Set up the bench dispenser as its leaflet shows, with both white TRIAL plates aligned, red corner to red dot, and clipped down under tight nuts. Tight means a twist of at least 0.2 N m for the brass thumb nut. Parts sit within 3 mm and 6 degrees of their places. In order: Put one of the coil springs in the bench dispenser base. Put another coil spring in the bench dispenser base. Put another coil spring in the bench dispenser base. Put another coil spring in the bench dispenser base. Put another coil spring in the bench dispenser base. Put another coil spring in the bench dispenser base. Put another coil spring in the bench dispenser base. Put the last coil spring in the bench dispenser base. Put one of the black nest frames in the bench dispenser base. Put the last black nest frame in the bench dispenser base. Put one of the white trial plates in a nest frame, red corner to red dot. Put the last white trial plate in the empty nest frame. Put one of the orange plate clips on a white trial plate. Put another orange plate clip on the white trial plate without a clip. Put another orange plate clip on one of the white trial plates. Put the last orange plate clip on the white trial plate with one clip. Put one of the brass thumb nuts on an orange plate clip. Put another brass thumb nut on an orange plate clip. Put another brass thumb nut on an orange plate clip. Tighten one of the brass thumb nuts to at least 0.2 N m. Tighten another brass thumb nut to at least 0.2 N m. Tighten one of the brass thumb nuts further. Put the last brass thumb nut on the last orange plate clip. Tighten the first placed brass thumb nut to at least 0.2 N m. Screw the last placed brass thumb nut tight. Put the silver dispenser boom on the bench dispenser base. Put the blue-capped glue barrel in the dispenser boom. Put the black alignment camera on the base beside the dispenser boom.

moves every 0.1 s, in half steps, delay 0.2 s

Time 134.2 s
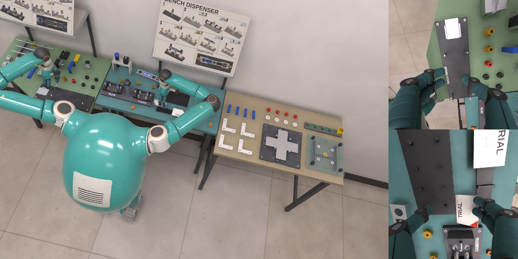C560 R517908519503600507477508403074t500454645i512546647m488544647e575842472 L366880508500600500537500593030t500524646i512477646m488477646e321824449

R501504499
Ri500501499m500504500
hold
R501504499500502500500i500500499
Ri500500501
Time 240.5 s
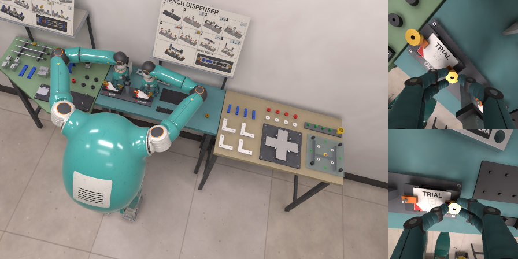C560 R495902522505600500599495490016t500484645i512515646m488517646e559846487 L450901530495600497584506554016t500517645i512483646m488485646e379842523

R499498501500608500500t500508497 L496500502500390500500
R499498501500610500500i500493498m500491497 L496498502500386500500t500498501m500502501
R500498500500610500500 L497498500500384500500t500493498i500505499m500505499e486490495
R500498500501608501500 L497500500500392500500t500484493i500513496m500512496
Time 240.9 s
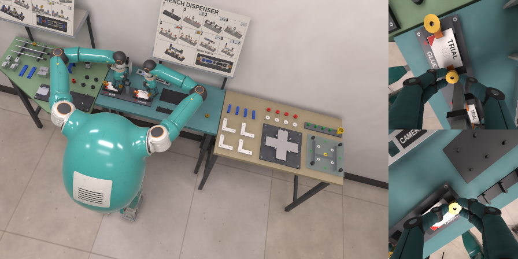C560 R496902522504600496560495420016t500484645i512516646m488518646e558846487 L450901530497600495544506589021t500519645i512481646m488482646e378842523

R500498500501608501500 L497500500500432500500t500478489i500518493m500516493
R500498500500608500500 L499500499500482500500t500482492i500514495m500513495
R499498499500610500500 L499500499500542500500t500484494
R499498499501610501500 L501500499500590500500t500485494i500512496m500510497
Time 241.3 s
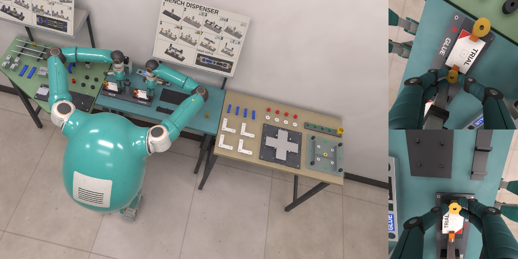C560 R496902522500600496482496402016t500484645i512515646m488518646e561845486 L450901531501600495474505596014t500516644i512484646m488485645e376841522

R499498499501610501500e511490491 L501500499500612500500t500486494i500511496e513502503
R497498500500602500500t500506498i500496498m500494498 L501500499500618500500t500486494m500508497
R499498501500564500500t500502499i500499499m500498499 L501500499500616500500t500488495i500510497m500508497
R497498503501518501500t500499500i500501500m500501500 L501500499500608500500t500491497i500507498m500506498
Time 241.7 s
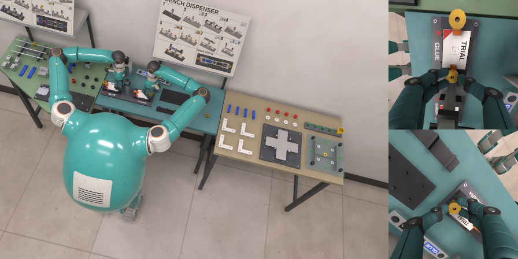C560 R497902521496600498415496448015t500483645i512515646m488517646e563845484 L450901530498600495527505596014t500516645i512484646m488485646e377841523

R497498503501460501500t500498500i500502500m500502500 L500500500500568500500t500497499i500502499m500502499
R498498506500414500500t500498500i500503500m500503500 L500500500500518500500t500501500i500499500m500499500
R498500506500394500500m500503500 L499500501500458500500t500502500i500498500m500498500
R497500503500390500500i500501500m500501500e491500508 L497500503500410500500t500502500i500498500m500498500e494490498
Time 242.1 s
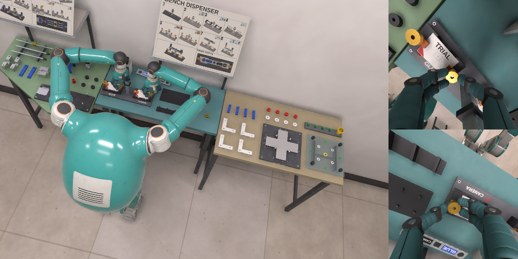C560 R496902521496600499408495461019t500481645i512516646m488518646e563844484 L450901530495600497584506553016t500517645i512483646m488485646e379843523

R499500501500392500500 L497500503500388500500
R497500500500400500500 L497500500500394500500
R497500500500436500500 L497500500500434500500i500500499
Li500501500
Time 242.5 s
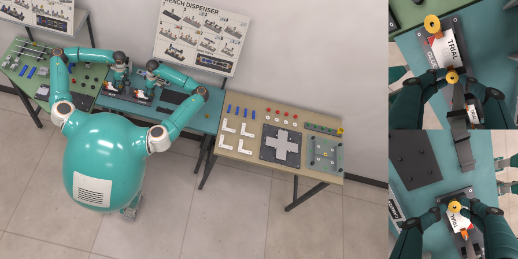C560 R496902522499600496465495406023t500480645i512519646m488520646e561845486 L450901530497600495544505590021t500519645i512481646m488482646e378841523

L500500500500496500500
hold
R500500500500500500500i500499499
R500500500500492500500 L500500500500494500500t500497501i500503501m500502501
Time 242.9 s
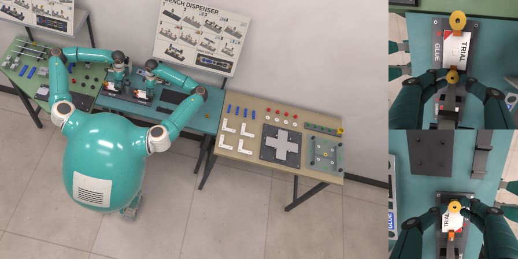C560 R496902522500600495492495400023t500480645i512520646m488520646e560845487 L450901530499600495516505599021t500520645i512481646m488482646e377841522

R500500500500454500500i500498499 L500500500500452500500t500496499i500502500m500502500
R497500500500414500500 L497500500500416500500t500486495i500510497m500510497
R497500500500396500500 L497500500500436500500t500480490i500515493m500515493
R497500500500390500500e493498505 L499500499500482500500t500484493i500512495m500512495
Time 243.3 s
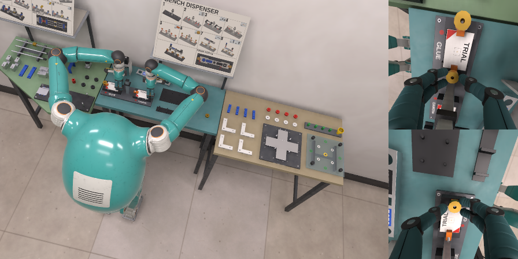C560 R496902522501600496508495400023t500480645i512519646m488520646e559846487 L450901530500600495500505600018t500518646i512483647m488483647e376841522

R497500497500390500500i500498500 L501500499500542500500t500486494i500511496m500512496e504498501
R497500497500392500500 L501498499500592500500t500487495i500510497m500510497
R497500497500392500500 L503498500500612500500
R500500497500392500500 L503500500500614500500t500487495
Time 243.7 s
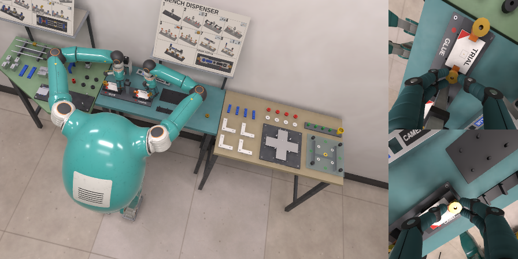C560 R495902522505600497578495437023t500480645i512519646m488520646e558846488 L450901530501600495486505599015t500516644i512484646m488484646e376841522

R500500497500392500500e507496495 L503500497500614500500t500488495i500509497m500509497e513500503
R500500497499390501500 L503500497500608500500t500492497i500507498m500507498
R500500497499390501500 L501500499500568500500t500497499i500502499m500502499
R501500496500392500500i500501500 L500500500500518500500t500501500i500499500m500499500
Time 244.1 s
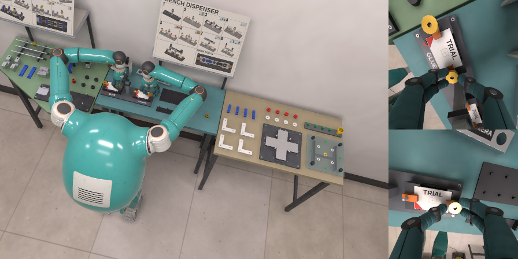C560 R495902521506600502599494514022t500480645i512519646m488520646e559846487 L450901530496600496566506575015t500516645i512484646m488484646e379842523

R503500497500392500500 L499500501500458500500t500502500i500498500m500498500
R503500500500392500500e509494492 L499500501500410500500t500503500i500497500m500497500
R503500500500392500500 L497500503500390500500i500498500
R503500500500390500500t500503500i500497500m500497500 L497500500500384500500m500502500
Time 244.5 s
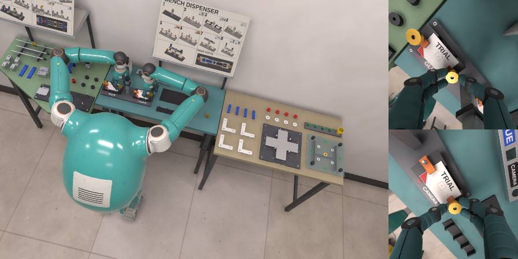C560 R495902521503600505556494583022t500480645i512519646m488520646e561847486 L450901530495600497577506564019t500518645i512482646m488482646e379842523

R504500498500390500500m500496500 L496500499500384500500t500492498i500506499m500506499e486490495
R503500500500398500500t500501500i500501500m500500501 L497498500500394500500t500498500i500503500m500502500
R501500501500436500500t500505498i500497499m500497499 L497498500500432500500t500495499i500504499m500503499
R500500500500482500500t500512495i500492497m500492497 L500500500500482500500t500487494i500509496m500511495
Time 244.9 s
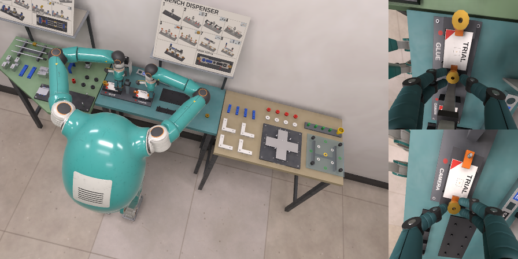C560 R496902521499600506477494597019t500481645i512517646m488518646e563847484 L450901530500600495502505600020t500519645i512481646m488483646e376841522

R499500501500540500500t500516493i500489496m500488495 L500500500500542500500t500485493i500510496m500512495
R497500500500586500500 L503500500500590500500t500489496i500507498m500509497
R496498502500606500500t500515494i500490497m500489496e492492506 L503500500500612500500t500489496i500508497m500509497
R496498502500610500500 L503500500500614500500t500487495i500510497m500511497
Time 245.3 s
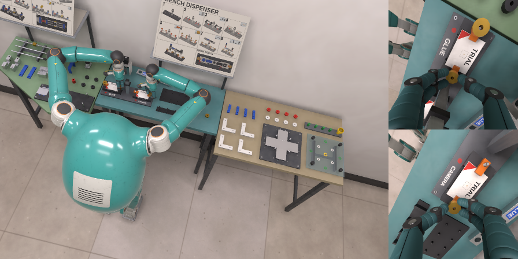C560 R496902521498600505462494592016t500483644i512515645m488517646e564847484 L450901530501600495486505599015t500517644i512484645m488484645e376841522

R496498502500610500500i500491497 L504500498500614500500t500486494i500511496m500512496
R496498502500608500500 L503500497500608500500t500489496i500509497m500509497e509500502
R497498503500608500500 L501500499500570500500t500496499i500503499m500503499
R497498503500610500500 L500498500500520500500t500501500i500499500m500499500
